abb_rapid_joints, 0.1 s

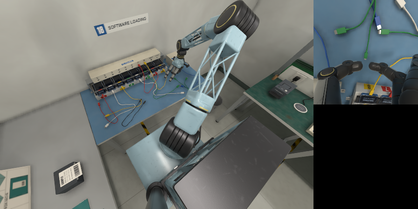R joints 69 51 38 95 -34 50 -118, 572 -470 864, -1 8 -100, -16 98 8, 15, tips 0 -20 158, 30 125 157, 0 18 160, -30 125 157. Torso joints 493. Base. Camera -4 164 1631, 44 -31 -85, -57 -82 0
MoveAbsJ [69.3,50.7,37.6,95.2,-33.9,50.0,-117.6], vmax, fine, tool0;
g_MoveTo 14.8;
Set_thumb [0.0,-20.0,157.5];
Set_index [30.3,124.8,156.9];
Set_middle [0.0,18.1,159.9];
Set_ring [-30.3,124.6,157.0];
Set_torso [493.5];
Set_base [0.0,0.0,0.0];

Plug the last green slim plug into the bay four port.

MoveAbsJ [69.8,51.1,37.6,95.2,-33.3,50.0,-117.4], vmax, fine, tool0;
g_MoveTo 15.1;
Set_thumb [0.0,-20.3,157.6];
Set_index [30.3,124.5,156.9];
Set_middle [0.0,18.1,159.5];
Set_ring [-30.3,125.2,157.1];
Set_base [0.1,0.0,0.0];
